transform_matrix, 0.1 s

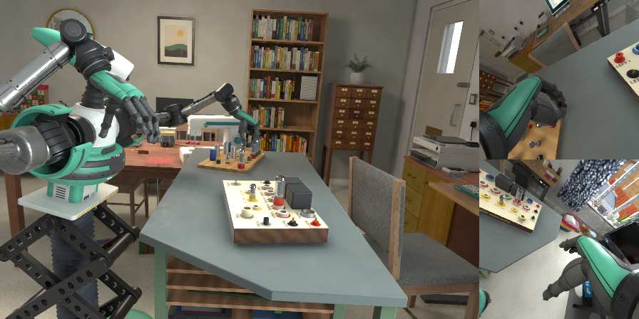R 341 -327 289, 1 0 -100, 100 0 1, 96, tips 15 -12 123, 21 106 124, 4 106 125, -13 107 122, -28 104 102. L 522 351 156, 0 -1 -100, -91 -42 1, 10, tips 15 -36 124, 24 -60 125, 6 -61 125, -10 -43 55, -22 -42 51. Base. Camera 683 -1038 433, -13 96 -24, 99 15 5
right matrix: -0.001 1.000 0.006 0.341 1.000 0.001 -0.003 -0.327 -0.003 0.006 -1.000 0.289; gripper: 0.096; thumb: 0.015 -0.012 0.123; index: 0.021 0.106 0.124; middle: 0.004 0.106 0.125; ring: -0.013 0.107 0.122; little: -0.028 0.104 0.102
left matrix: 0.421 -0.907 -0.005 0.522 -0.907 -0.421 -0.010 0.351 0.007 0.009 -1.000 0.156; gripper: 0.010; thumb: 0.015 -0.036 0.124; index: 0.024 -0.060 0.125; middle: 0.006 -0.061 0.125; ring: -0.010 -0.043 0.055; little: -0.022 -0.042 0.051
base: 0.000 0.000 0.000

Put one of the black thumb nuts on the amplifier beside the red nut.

right matrix: -0.001 1.000 0.007 0.341 1.000 0.001 -0.002 -0.328 -0.002 0.007 -1.000 0.289
left matrix: 0.498 -0.867 -0.004 0.550 -0.867 -0.498 -0.010 0.302 0.007 0.009 -1.000 0.152; gripper: 0.000; thumb: 0.017 -0.053 0.117; index: 0.022 -0.050 0.122; middle: 0.006 -0.053 0.121; ring: -0.011 -0.044 0.055
